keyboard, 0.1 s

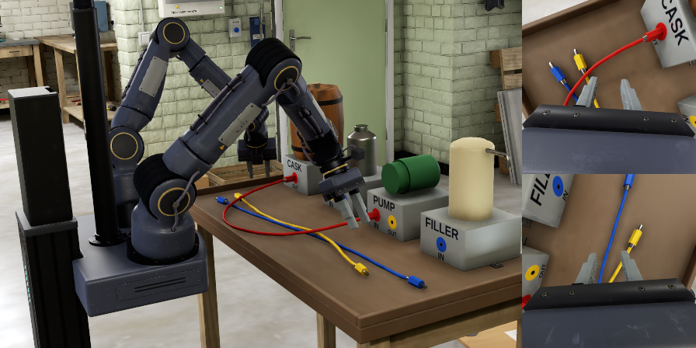R 202 584 1695, 36 88 -31, -65 0 -76, 39. L -33 585 2180, 3 87 50, 100 -1 -3, 38. Base. Camera 681, -1 26 97, 100 5 0

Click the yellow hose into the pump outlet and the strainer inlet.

R> a1 f2 s12 e4 L> a3 f2 s7 q4
